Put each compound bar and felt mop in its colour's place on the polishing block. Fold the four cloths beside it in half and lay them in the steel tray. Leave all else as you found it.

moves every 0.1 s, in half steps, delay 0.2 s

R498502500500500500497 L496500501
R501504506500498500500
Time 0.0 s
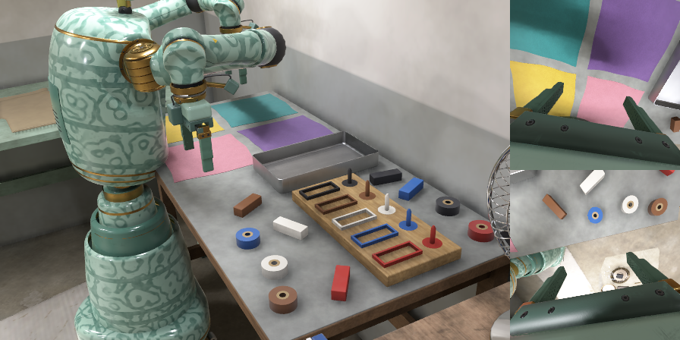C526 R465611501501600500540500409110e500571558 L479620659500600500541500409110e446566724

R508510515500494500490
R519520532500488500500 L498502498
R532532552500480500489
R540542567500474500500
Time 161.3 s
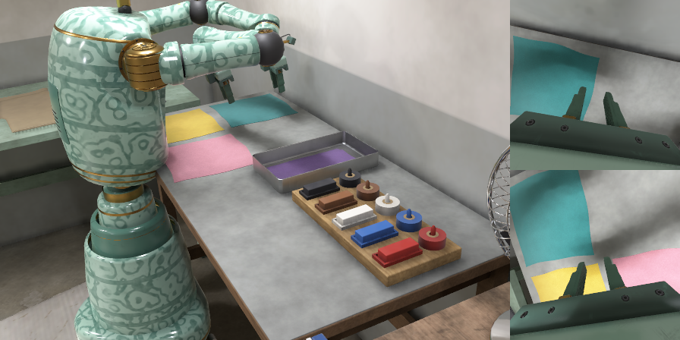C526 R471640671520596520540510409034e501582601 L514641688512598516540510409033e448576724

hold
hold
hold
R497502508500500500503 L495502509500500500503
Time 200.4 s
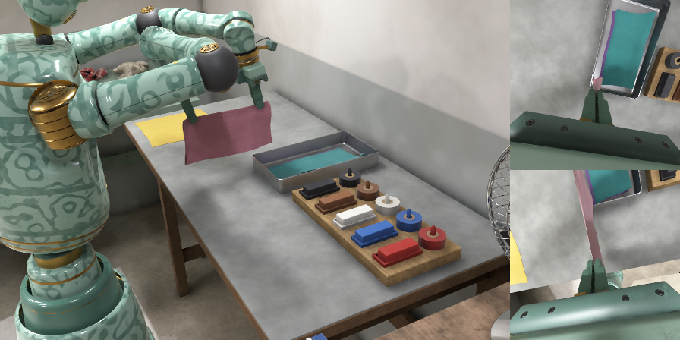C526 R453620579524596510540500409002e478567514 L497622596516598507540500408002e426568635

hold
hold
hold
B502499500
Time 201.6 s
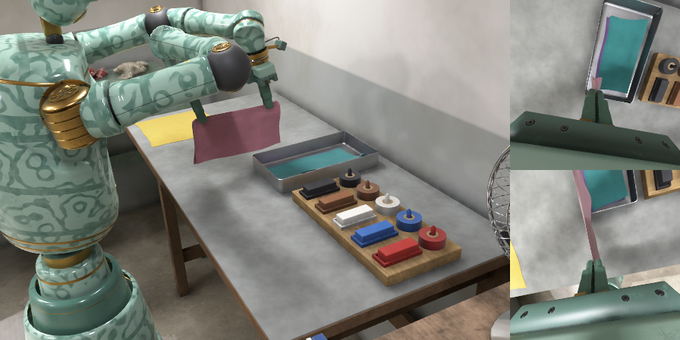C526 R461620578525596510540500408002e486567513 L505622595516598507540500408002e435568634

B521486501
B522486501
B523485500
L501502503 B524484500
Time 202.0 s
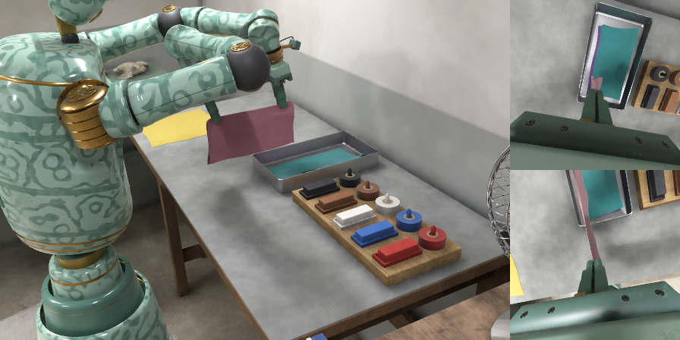C526 R472620576524596510540500409002e496567511 L517622593516598507540500408002e445568632

B525483500
B525483500
B525484500
B525485501
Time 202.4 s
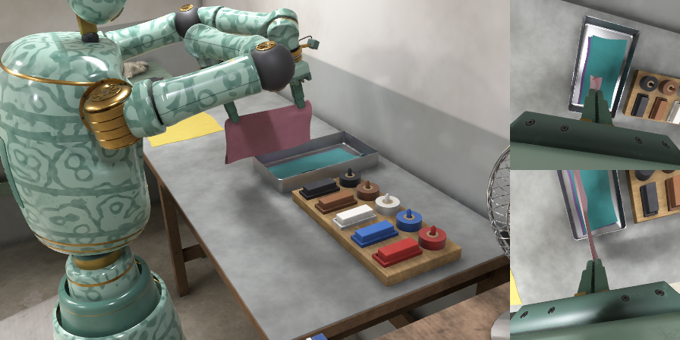C526 R485621575524596510540499408002e508567508 L529623592516598506540499408002e457568629

B525484501
B524483500
B523484500
B522485500
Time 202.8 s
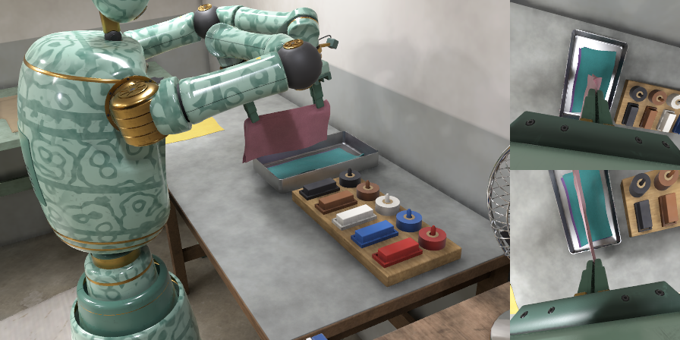C526 R497621572524596511540500409002e521567505 L541622589516598507540500408002e469568626

B521486500
B520487500
B518488500
B516489500
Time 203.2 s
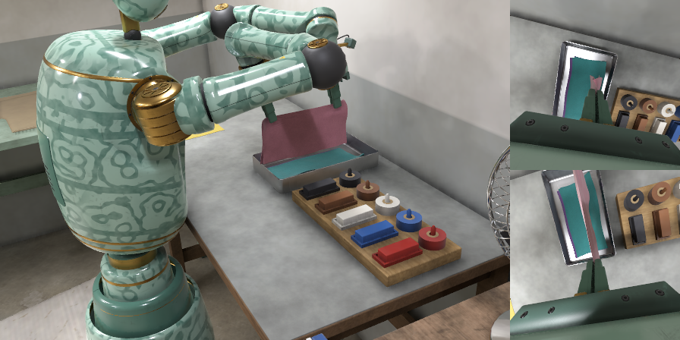C526 R506621570524596510541500409002e531567503 L550622588516598507540500408002e480568624

B514491500
B512492500
B510494500
B507495500
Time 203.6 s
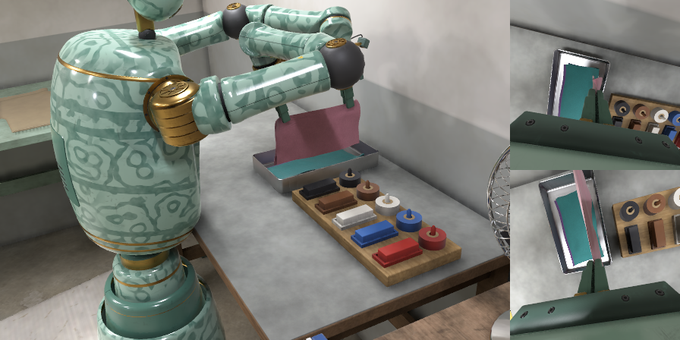C526 R514621569524596510541500409002e538567502 L558623587516598507540500408002e487568623

B505497500
hold
R498498499
hold
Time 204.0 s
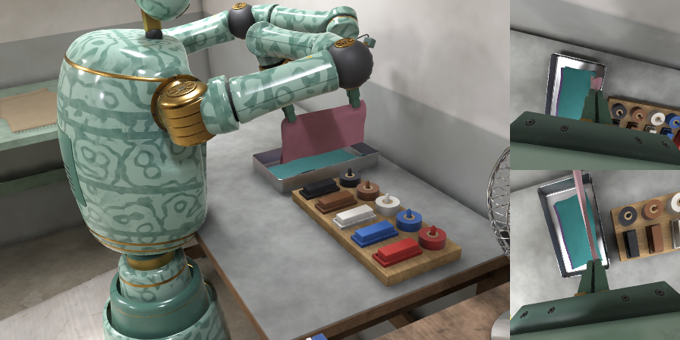C526 R516621569524596510541500409002e541567501 L560623587516598507540500408002e490568623

hold
hold
hold
hold
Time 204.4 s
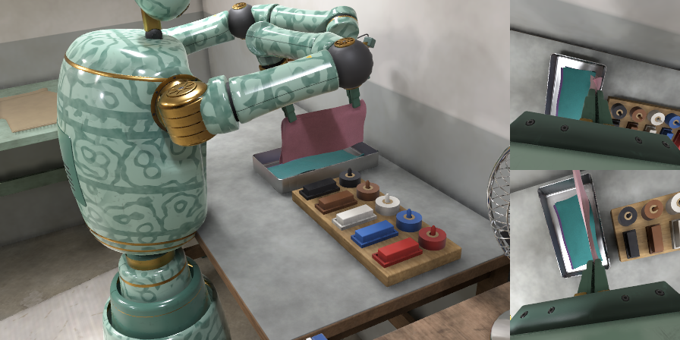C526 R516621569524596510541500409002e541567501 L560623587516598507540500408002e489568623

hold
hold
hold
hold
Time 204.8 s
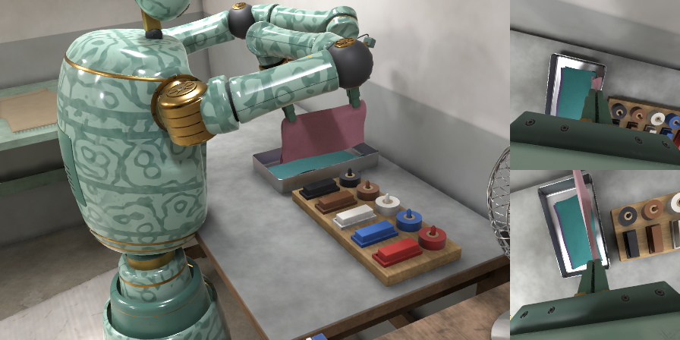C526 R516621569524596510541500409002e541567501 L560623587516598507540500408002e489568623

hold
hold
hold
hold
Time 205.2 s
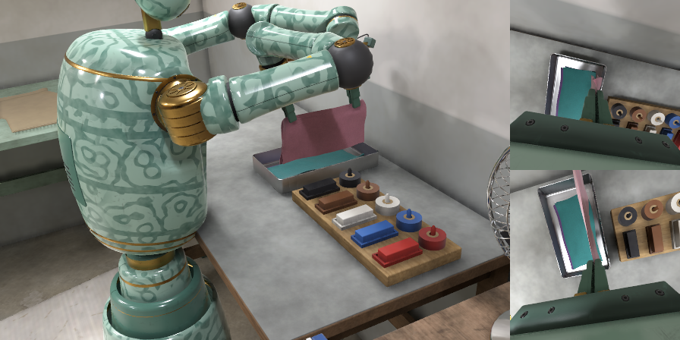C526 R516621569524596510541500409002e541567501 L560623587516598507540500408002e489568623

hold
hold
hold
hold
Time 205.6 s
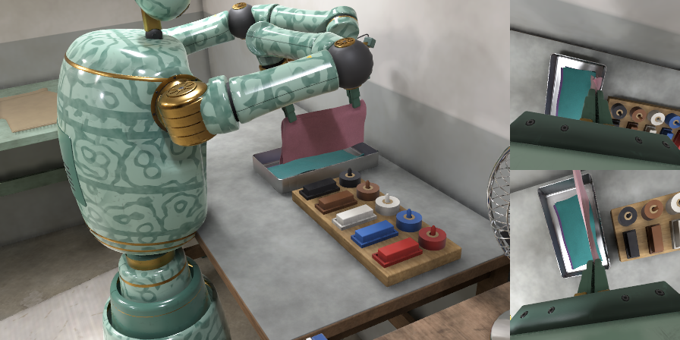C526 R516621569524596510541500409002e541567501 L560623587516598507540500408002e489568623

R498504499 L498504499
R498512499 L497512501
R496524499 L497524501
R496534501 L497534503
R495540502 L496540505
R494542504 L493540508
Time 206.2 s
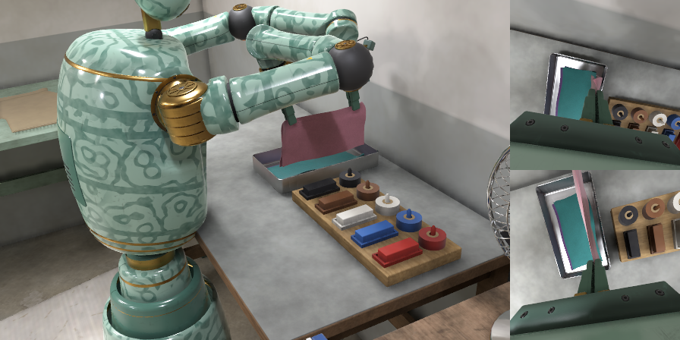C526 R515624569524596510540499409002e541571502 L560626587516598507540500408002e490571624

R490536511498500499500 L491534514496500499500
R489528519496500499500 L489528519
R487522525494500498500e495516538 L487522525494500498500
R487520525494500498500 L487520525492500497500
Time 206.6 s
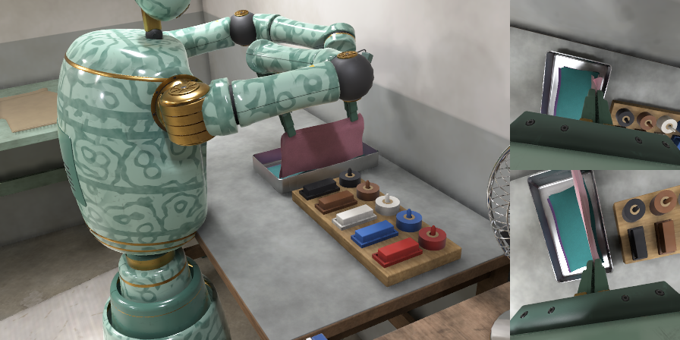C526 R514633571525597509540498409002e541575506 L558635590517598505540498408002e489575628

R487520525492500497500 L489518526493500495500
R487520525493500495500 L489520524493500495500
R487520525493500495500 L487520523492500497500
R487520523491500497500 L487520523491500497500
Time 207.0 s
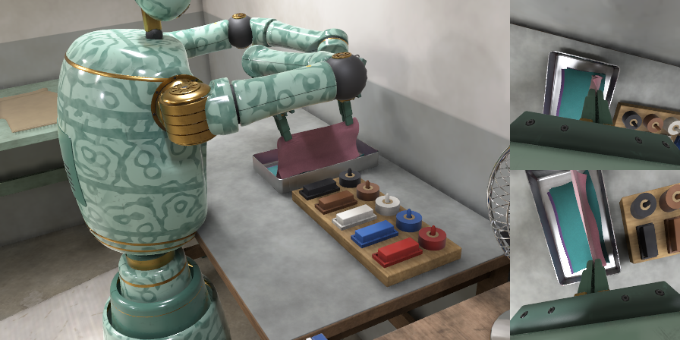C526 R512638577527596504540493409002e539577516 L556639595519598501540493409002e486578637

R488520521491500497500 L487522523491498495500
R487520523491500497500 L489522524491500495500
R487522523492500497500 L490522522491500497500
R490522522491498495500 L488522521491500497500
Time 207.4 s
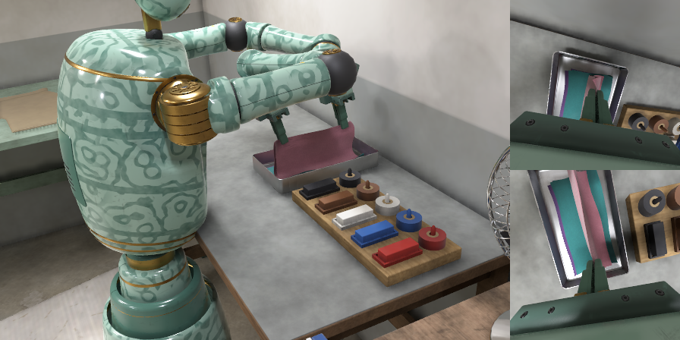C526 R509642582529596497540485409002e536578525 L553644600522597495540486409002e481583644

R491524520491498495500 L489524519489500494500
R489524519491500495500 L491524520489500494500
R490526517489500496500e476520538 L491526518489500496500
R492528516489500496500 L492526516489500496500
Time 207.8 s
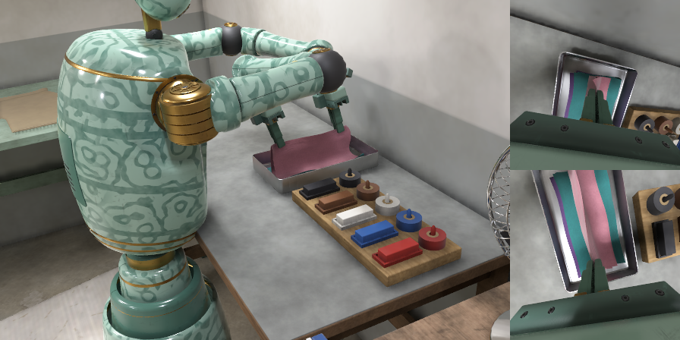C526 R507647586532594491539478411002e531580533 L551649604525596487539478411002e477588651

R493528514489500494500 L493528514489500494500
R491526514489500494500 L492526516489500494500
R491524514489500496500 L493524514489500494500
R493524514491500497500 L493522513489500494500
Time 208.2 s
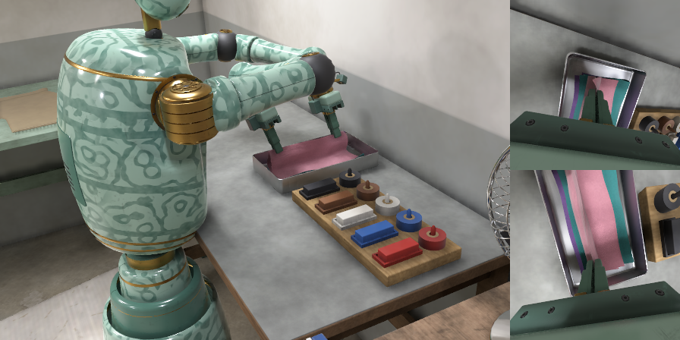C526 R506653590536592483538469413002e526583541 L550655608528594480538470413002e472593655

R494522511491500495500 L494522511491500495500
R495518509493500495500 L494518511491500497500
R495512507494500498500 L495512507
R496508505496500499500 L499508504496500499500
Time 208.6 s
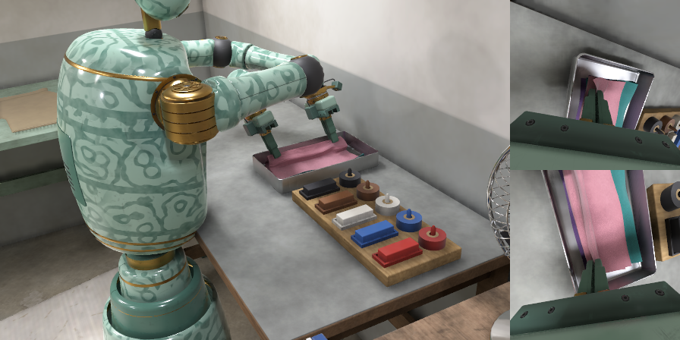C526 R505658592538590478537463415002e521586546 L549659610531592474537464415002e468598659

hold
hold
hold
hold
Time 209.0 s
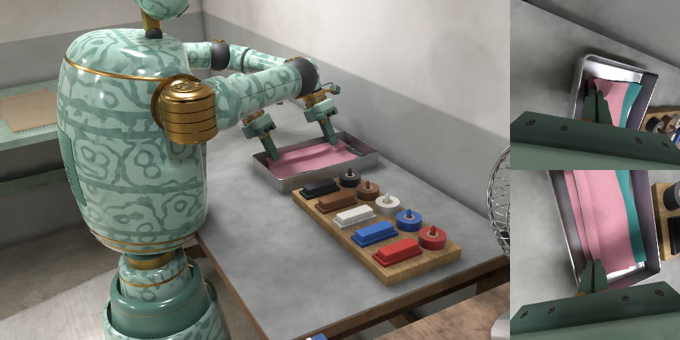C526 R504659593539589476537461416002e520587548 L549661611531591472537461416002e467599659

hold
R499496497 L498496499
R498496495 L497494497
hold
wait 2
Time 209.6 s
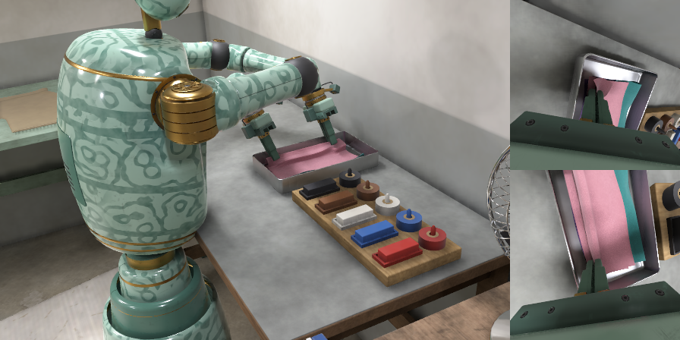C526 R504659592539589476537461416002e520586547 L548660611531591472537461416002e467599659

R499492497502500501500 L500494500
R499486497504500501500 L501488498504500501500
R501474498508500503500 L501474496508500503500
R501466496509500505500 L502466494511500504500
R505458491511500506500e528480470 L505458491513500505500
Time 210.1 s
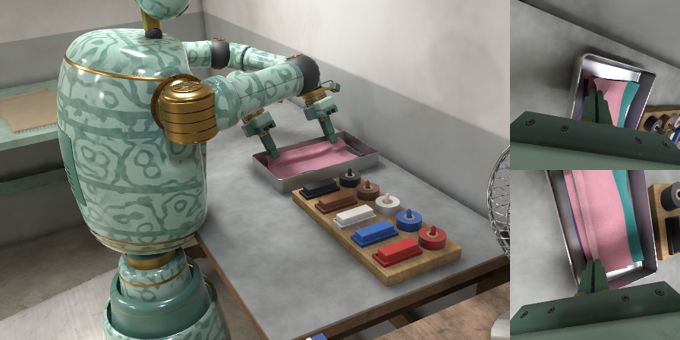C526 R504655592538590480538465414002e522584546 L549657610530592475538464414002e468597659

R507456487513500507500 L507456487513500505500
R509458480513500507500 L509458480514500507500
R509458474513500505500 L510460472514500507500
R511460468513500505500 L513460469514500507500
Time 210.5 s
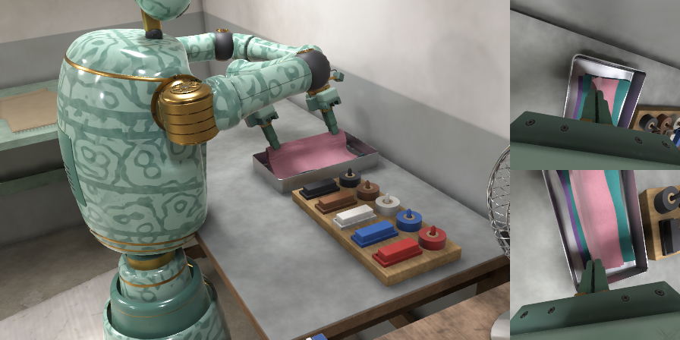C526 R506647589534593488539475412002e528580539 L550648607526595484539475411002e473589655

R513460469513500507500 L513460469513500505500
R513462469513500507500 L513460469513500505500
R513462469513502507500e530492439 L513462469513500505500
R514466467511502506500 L514464467513500507500
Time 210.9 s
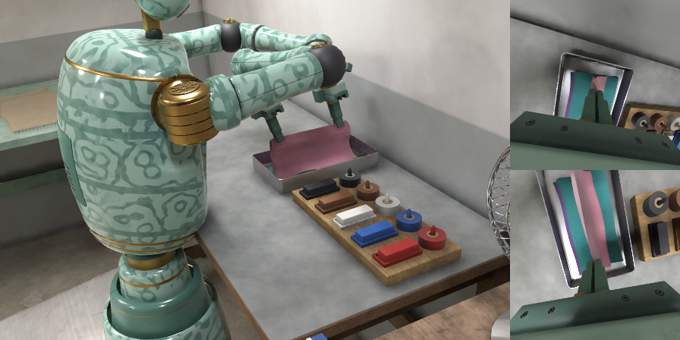C526 R508639583530595496540484410002e534575527 L553641602523597492540483410002e480581647

R515472465509500505500 L514468467511500504500
R515474465508500503500 L515474465509500503500
R513476464508500503500 L515478465508500503500
R513478464508500503500 L517478466508500503500
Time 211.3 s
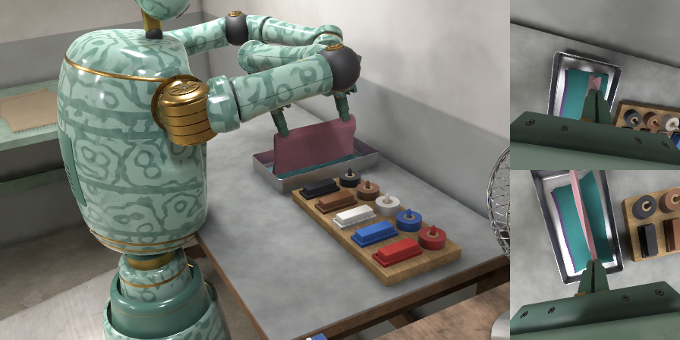C526 R512633576527596503540492409002e539574515 L556635595519598500540492409002e485575637

R515480465505500504500 L517478466508500503500
R514480467505500504500 L514478467506500502500
R511480468506500502500 L513480469506500502500
R509484476504500501500 L510486478
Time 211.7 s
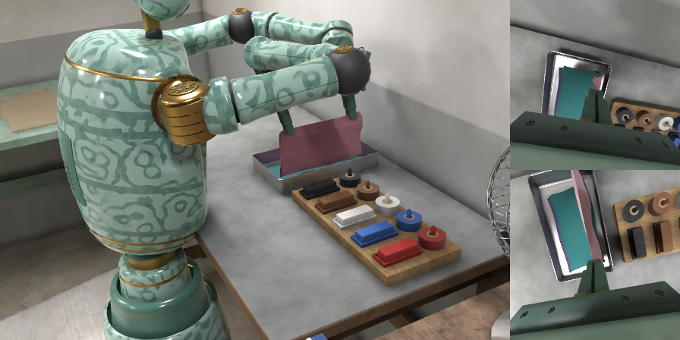C526 R515628568524597509541498409002e541572504 L559630587517598505540498409002e489572626

R505490485e504506476 L507490486504500499500
R502496494501500503500e502508488 L504494495e504504489
Re503506492
R498500499500500500500
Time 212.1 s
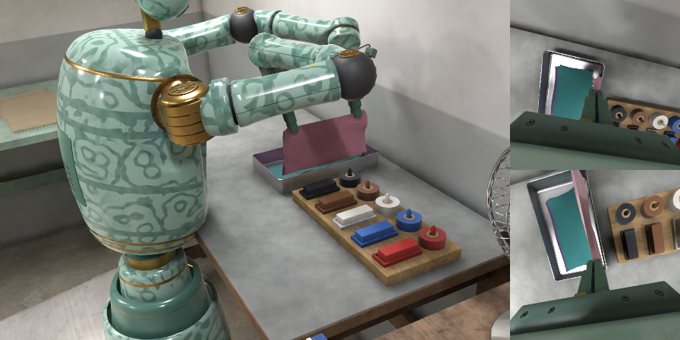C526 R516627566524597510541500409002e542573498 L561628584516598507540500409002e491571620

hold
L498498499
hold
R498498499
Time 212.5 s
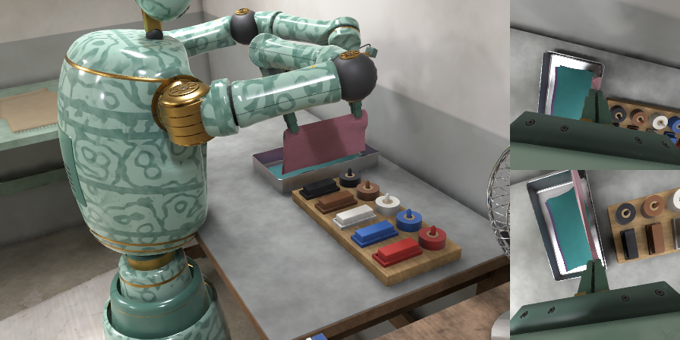C526 R516627566524597510541500409002e542573498 L561628584516598507540500409002e491571620

hold
hold
hold
hold
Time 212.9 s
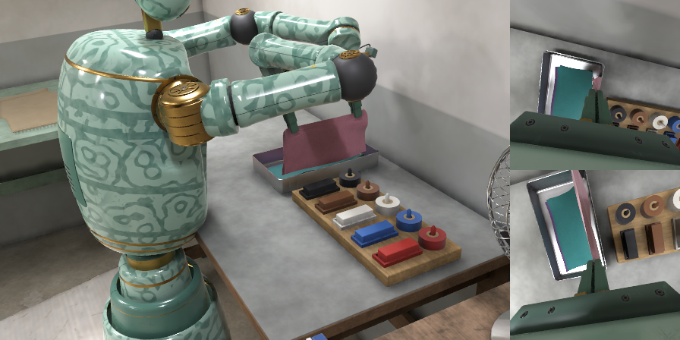C526 R516627566524597510541500409002e542573498 L561628584516598507540500408002e491571620

hold
hold
hold
hold
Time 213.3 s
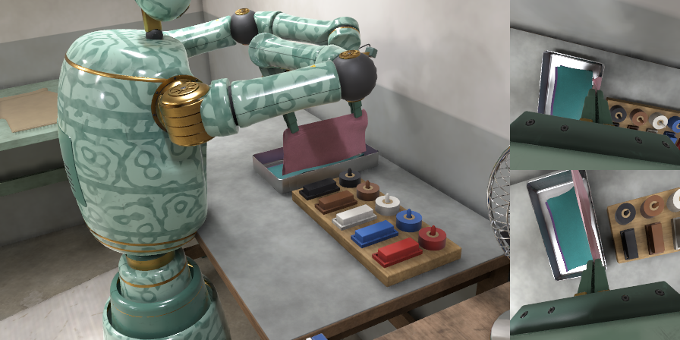C526 R516627566524597510541500409002e542573498 L561628584516598507540500409002e491571620

hold
hold
R498504499 L500502500
R498508499 L500508500
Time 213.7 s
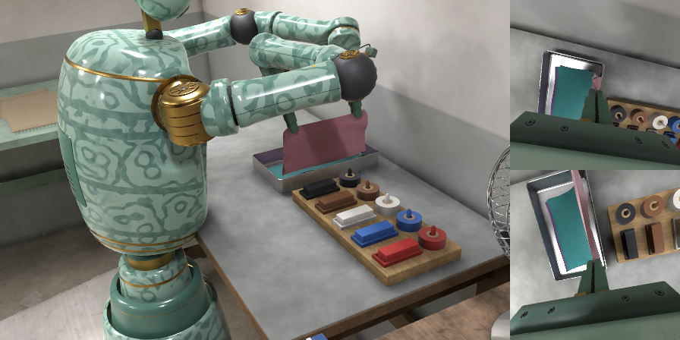C526 R516627566524597510541500409002e542573498 L561628584516598507540500409002e491571620

R498516499 L499518502
R497524501 L497524501500500500500
R495528507 L495528507
R492528510498500499500 L494526511498500499500
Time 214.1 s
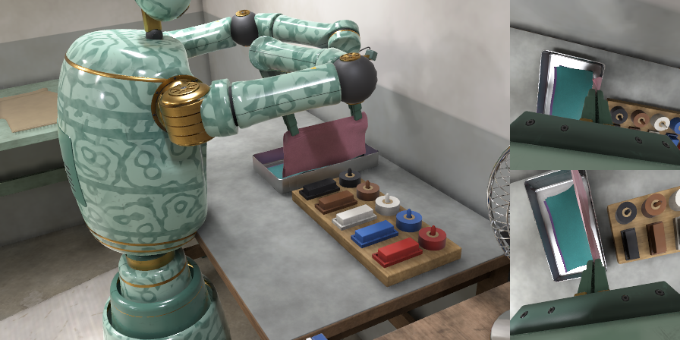C526 R516631566524597510541500409002e542575499 L560632584516598507540500408002e491573621

R490524516496500499500 L492524516496500499500
R489520519494500498500 L491520520494500498500
R488518521494500498500 L489518524495500496500
R487518523495500496500 L489518524495500496500
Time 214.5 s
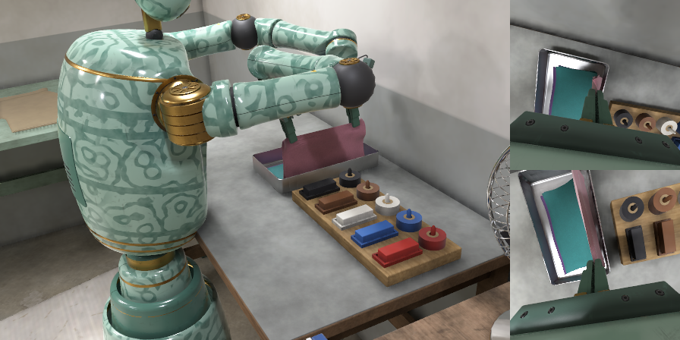C526 R515635569525597508541497409002e542578504 L559637587517598505540497409002e490577626

R487518523495500496500e493512538 L487518523492500497500
R487518523492500497500 L487518523492500497500
R487518525491500497500 L487518525491500495500
R487520525491500497500 L489520526491500495500
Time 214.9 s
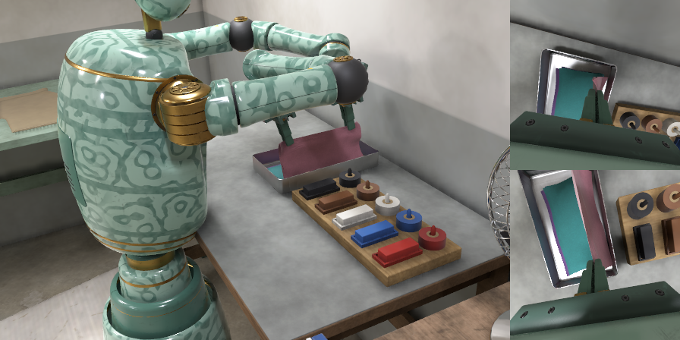C526 R512640574527596502540491409002e540579513 L557641592520598499540491409002e487580634

R487518525491500495500 L489518526491500495500
R487520523491500495500 L487520523491500497500
R487518525491500497500 L487518523489500496500
R487520525491500497500 L489520526489500494500
